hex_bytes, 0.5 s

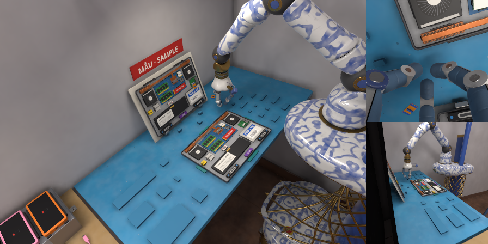R 103 719 909, 0 100 -1, -100 0 -1, 13, tips 0 -15 147, 12 7 146, -13 7 147. Base. Camera 775, -8 67 74, 99 12 0

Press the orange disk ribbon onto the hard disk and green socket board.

2E59378877FF803467E93800800800800800800800800800800800800
